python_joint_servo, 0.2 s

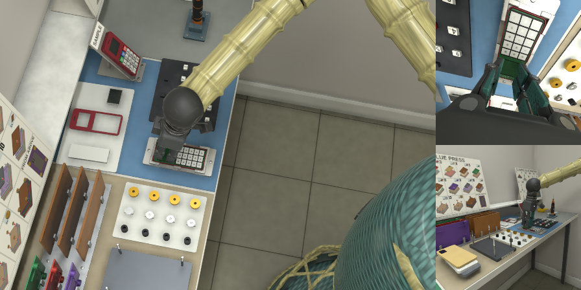R joints 99 16 70 109 84 66 -121, 641 145 844, 15 10 -98, -57 82 -1, 30. Torso joints 610. Base. Camera 158 548 2245, 26 -32 -91, -70 -71 5
arm.servo_j([1.734, 0.277, 1.223, 1.894, 1.466, 1.146, -2.111])
arm.gripper.move(0.030)
torso.move(0.610)
base.move(0.000, 0.000, 0.000)

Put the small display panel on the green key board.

arm.servo_j([1.741, 0.280, 1.229, 1.884, 1.482, 1.149, -2.137])
arm.gripper.move(0.053)
